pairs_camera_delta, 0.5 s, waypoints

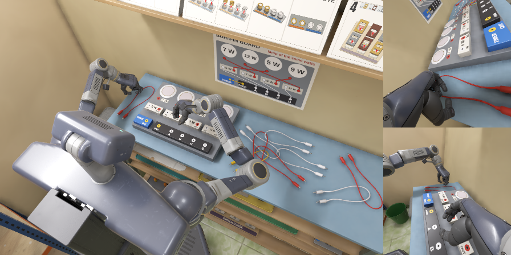R -59 -36 1306, -37 66 65, -40 -74 53, 24, tips 15 27 124, 23 66 125, 6 67 125, -10 40 66, -21 39 59. L -302 -176 1559, 10 55 83, -99 13 4, 9, tips 17 -30 106, 18 -64 108, 6 -43 75, -10 -40 66, -21 -39 60. Base. Camera 1202, -9 -54 -83

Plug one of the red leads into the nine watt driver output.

R: position x=+0 y=+0 z=+0 grip=+1 thumb thumb_x=+0 thumb_y=+0 thumb_z=+0 index index_x=+0 index_y=+0 index_z=+0 middle middle_x=+0 middle_y=+0 middle_z=+0 ring ring_x=+0 ring_y=+0 ring_z=+0 little little_x=+0 little_y=+0 little_z=+0 | L: position x=+2 y=+18 z=+26 rotation rx=+0.1 ry=-0.1 rz=+0.1 grip=-1 thumb thumb_x=+0 thumb_y=+0 thumb_z=+0 index index_x=+0 index_y=+0 index_z=+0 middle middle_x=+0 middle_y=+1 middle_z=+0 ring ring_x=+0 ring_y=-1 ring_z=+0 little little_x=+0 little_y=+0 little_z=+0 | base forward=+0 left=+0 turn_left=+0.0
